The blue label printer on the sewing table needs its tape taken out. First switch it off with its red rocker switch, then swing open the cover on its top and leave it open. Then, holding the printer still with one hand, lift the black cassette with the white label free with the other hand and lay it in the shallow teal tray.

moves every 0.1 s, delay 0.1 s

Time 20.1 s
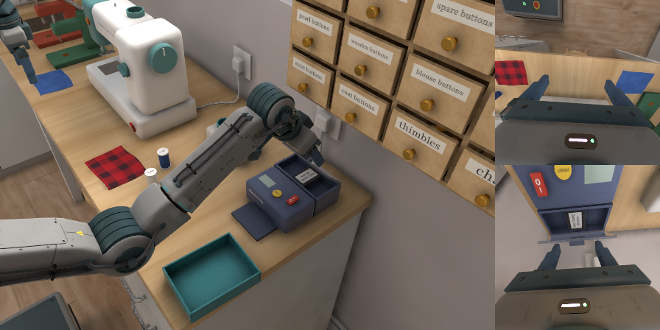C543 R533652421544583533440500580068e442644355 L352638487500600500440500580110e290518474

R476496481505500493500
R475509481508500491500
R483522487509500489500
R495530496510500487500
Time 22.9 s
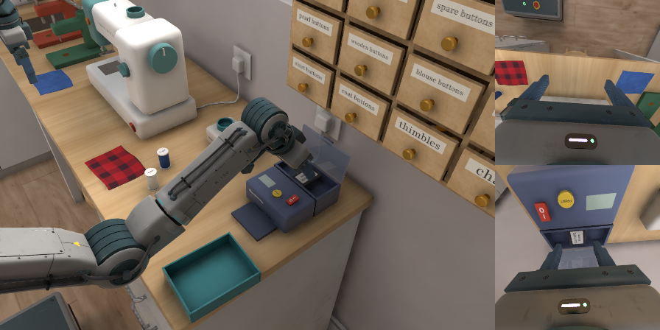C543 R529661418541586531440500580062e439650352 L352638487500600500440500580110e290518474

hold
hold
R500499499
hold
R500500499
R500499499
R500499499
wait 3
L498498499500499499500
L497498500499498498500
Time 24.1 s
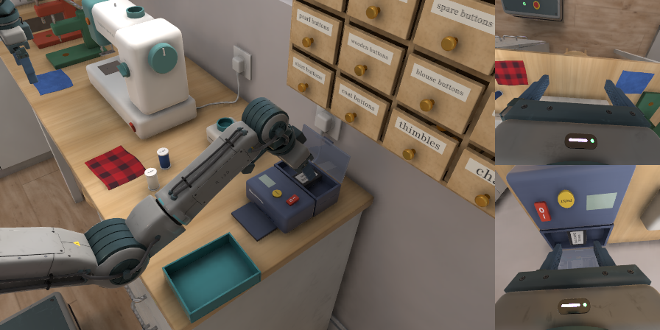C543 R530661418541586531440500580062e439650352 L352638487500600500440500580110e290518474

L495498501499497498500
L494499502498496497500
L493499503498495496500
L493499503498493495500
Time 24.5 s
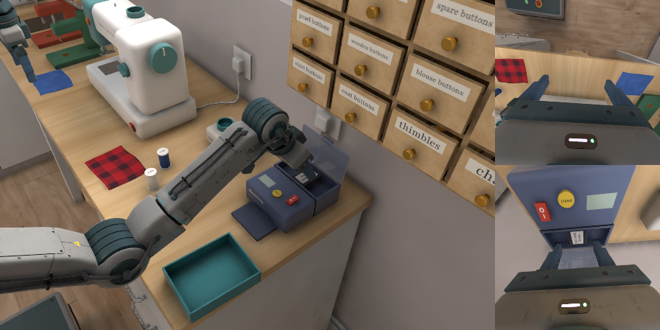C543 R530661418541586531440500580062e439650352 L351638488502600499437502578110e284520476

L492499504498492494500
L492500503497492494500
L493502503496492493500
L494503502496491493500
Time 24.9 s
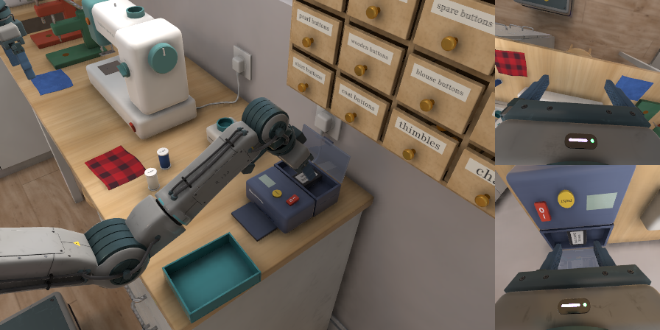C543 R530661418541586531440500580062e439650352 L349638489509599496431509572110e271529480

L495504502496490492500
L497505501496490492500
L499507500495490491500
L501507499495489491500
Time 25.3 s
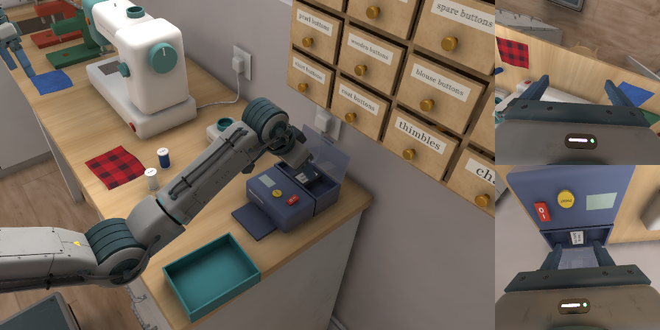C543 R530661418541586531440500580062e439650352 L347640490519598493425520563110e255546485

L504508498495489490500
L506508497495489490500
L509509496495490490500
L511508495495490491500e486567501
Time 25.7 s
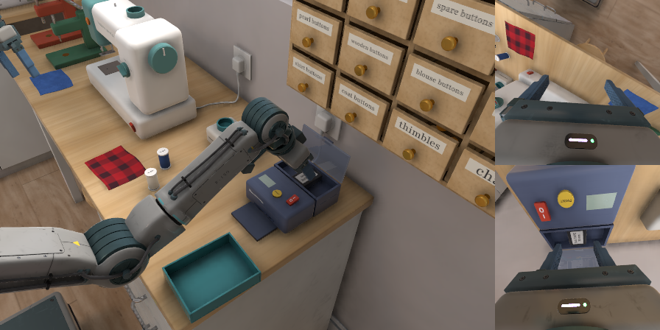C543 R530661418541586531440500580062e439650352 L348643491532594490420532551110e243570487

L513507494495491491500e494563499
L515506493495491492500e496562497
L515505493495491492500e501562497
L516504493495492492500
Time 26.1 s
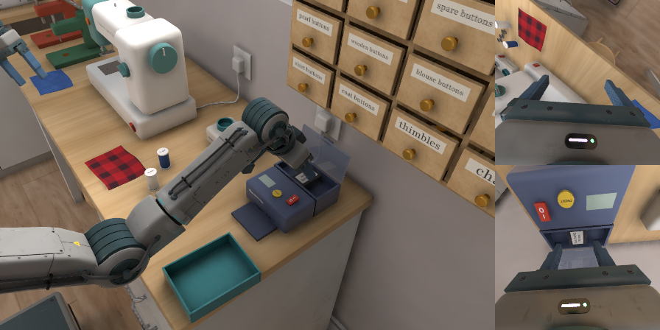C543 R530661418541586531440500580062e440650352 L353646489543590489419544540110e239593487

L516503493495493493500
L515502492495494493500
L514501493496494494500
L512500494497495495500
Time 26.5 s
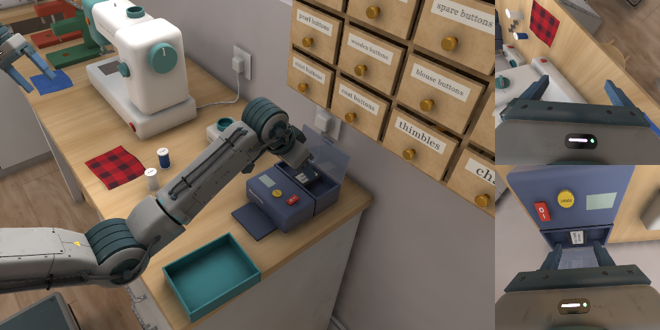C543 R530661418541586531440500580062e440650352 L359648487552585487420553529110e241612486

L511499495498496496500
L508499495498497497500
L505499496
hold
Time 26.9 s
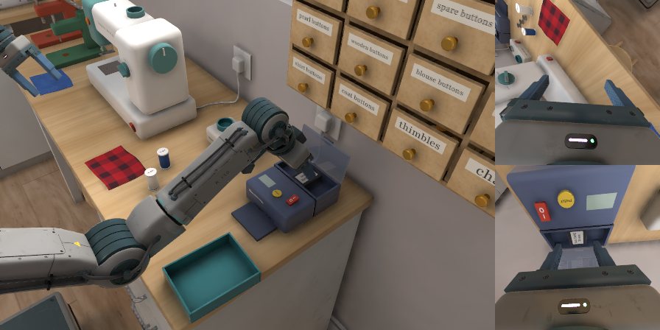C543 R530661418541586531440500580062e440650353 L363648486557581487422558523110e244622484

hold
hold
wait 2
L498498498
L498497498
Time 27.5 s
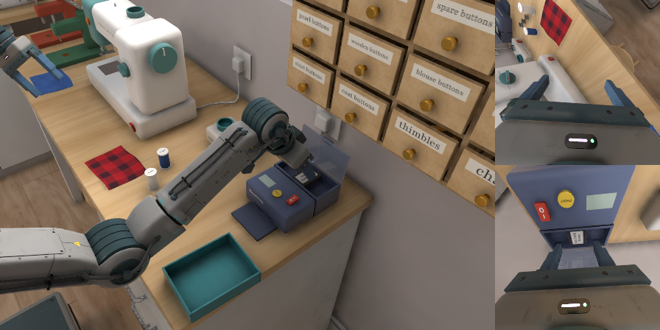C543 R530661418541586531440500580062e440650353 L364648485557581487422559523110e245624484

hold
hold
hold
L500499498500500500460
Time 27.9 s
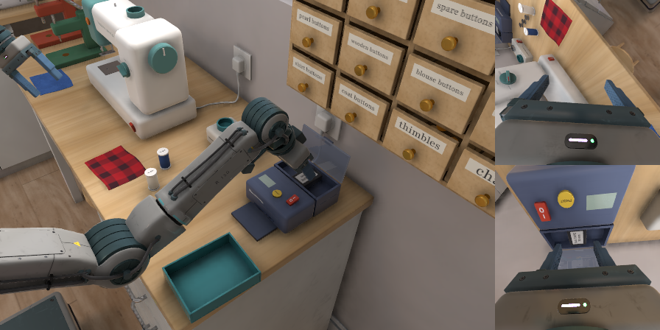C543 R530661418541586531440500580062e440650353 L364648485557581487422559523110e244623484

L502500497498499499460
L505501496497498498460
L512500493493497495500
L520499489490496493500
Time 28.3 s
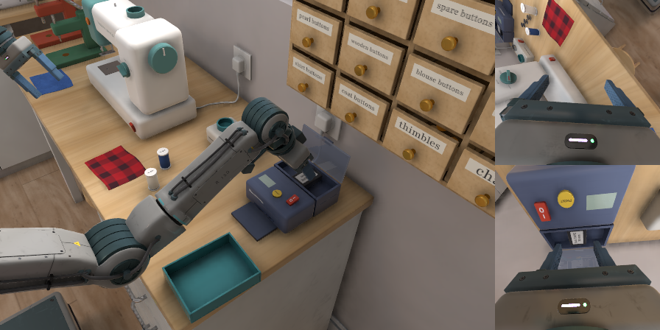C543 R530661418541586531440500580062e440650353 L365648485559580486423560520108e245625484

L530497485487495491460
L537495482486494490460
L541492478485494490460
L543490476485495491463
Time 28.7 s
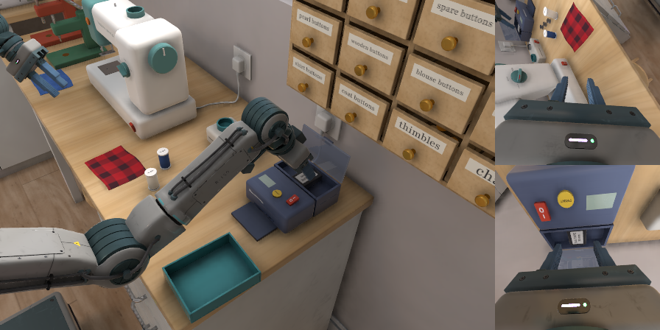C543 R530661418541586531440501580062e440650353 L375648480568570478429570505026e254643480

L544487474486496491500
L545486473487496492500
L545483472489496492500
L545481472490496493500
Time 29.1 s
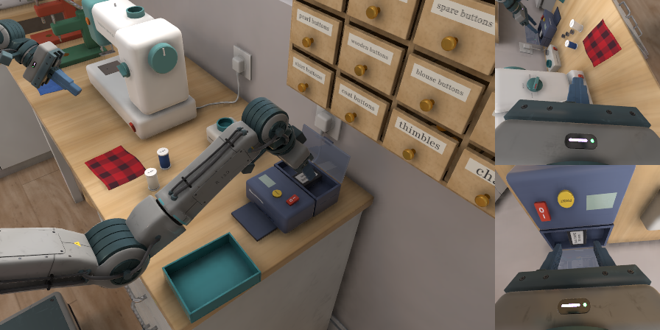C543 R530661418541586531440501580062e439650353 L391644472576558471437577489000e276664471

L545478472491496494500
L546476471491496495500
L546473472492495496500
L546472472492494496500
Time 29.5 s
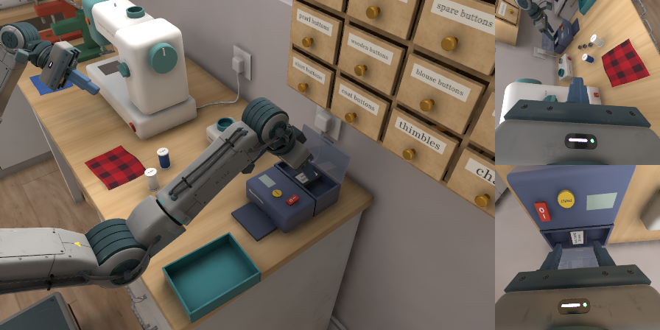C543 R530661418541586531440500580062e439650353 L407637462581549469443579478000e302676460

L546470474492493498500
L546470475492492499500
L547469478492491501500
L547471479492490502500
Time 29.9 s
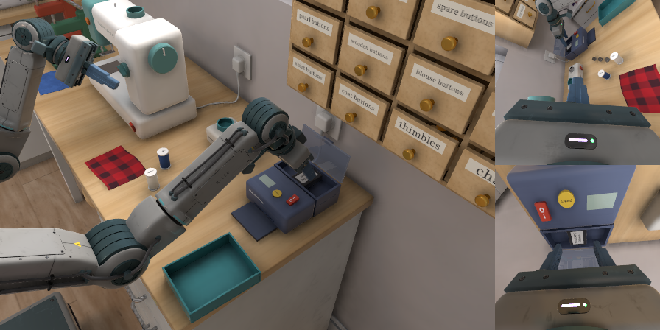C543 R530661418541586531440500580062e439650353 L424627454585544471448578465000e331678445

L550474482491490504500
L553479483490491506500
L557485484489492507500
L559492485489494507500
